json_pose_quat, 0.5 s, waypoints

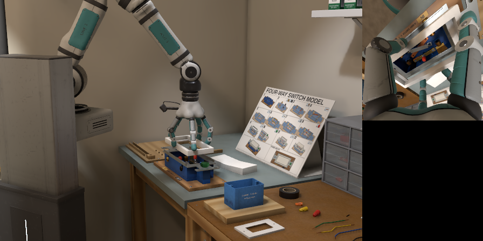R 299 -342 110, 1 1 -100, 82 -58 0, 103, tips 0 -61 146, 101 -33 139, 33 48 146, -34 48 146, -101 -33 139. Base. Camera -1103 -1153 521, 84 51 -20, 52 -86 -1
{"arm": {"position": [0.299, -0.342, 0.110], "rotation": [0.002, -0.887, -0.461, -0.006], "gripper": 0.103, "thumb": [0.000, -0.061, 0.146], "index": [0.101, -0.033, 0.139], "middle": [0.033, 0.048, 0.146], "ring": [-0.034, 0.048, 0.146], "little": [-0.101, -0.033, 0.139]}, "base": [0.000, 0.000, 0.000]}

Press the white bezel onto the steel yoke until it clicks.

{"arm": {"position": [0.289, -0.345, 0.099], "rotation": [0.004, -0.888, -0.461, -0.002], "gripper": 0.088, "thumb": [0.000, -0.024, 0.138], "index": [0.096, -0.031, 0.142], "middle": [0.020, 0.017, 0.138], "ring": [-0.020, 0.017, 0.139], "little": [-0.099, -0.032, 0.140]}}
